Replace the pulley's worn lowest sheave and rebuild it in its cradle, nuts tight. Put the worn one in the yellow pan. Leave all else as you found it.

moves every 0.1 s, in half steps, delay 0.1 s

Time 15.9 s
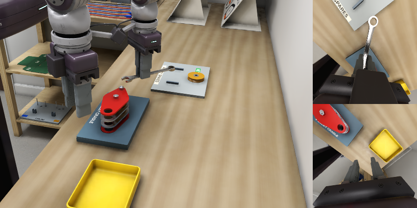C531 R469588394500600500564500423036e436471407 L499603464500600500554500416013e470485482

hold
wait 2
L498506502
L496516503500498500500
L496522501
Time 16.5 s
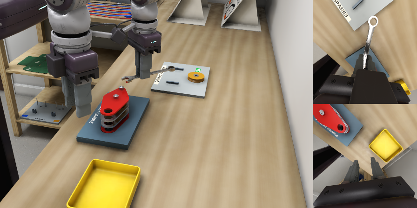C531 R469588394500600500564500423036e436471407 L499603464500600500554500416013e470485482

L498518500
L494510497
L491504495
L489498493
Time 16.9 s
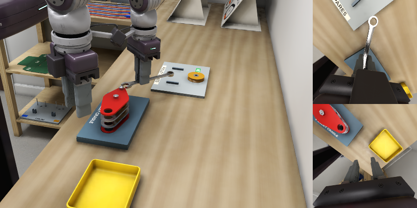C531 R469588394500600500564500423036e436471407 L498608464500600500555500416013e472488481

L489498493
L491498493
L493498493
L494498497
